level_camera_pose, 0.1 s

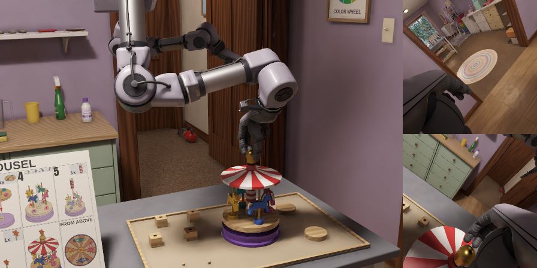R 121 377 1126, 0 100 0, -34 0 94, 37, tips 15 21 124, 23 73 125, 5 73 125, -11 40 66, -27 38 59. L 131 302 1762, 7 100 0, -99 7 -7, 96, tips 15 12 123, 26 -105 124, 5 -106 125, -16 -106 122, -40 -102 103. Base. Camera 612, -1 28 96, 100 2 0
R530594532500600500466500594037t500500500i500500500m500500500r500500500l500500500 L533575691507600500401507493096t500500500i500500500m500500500r500500500l500500500 B500500500

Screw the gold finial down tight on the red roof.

R530594532500600500467500594033t500503500i500497500m500497500r500500499l500500499
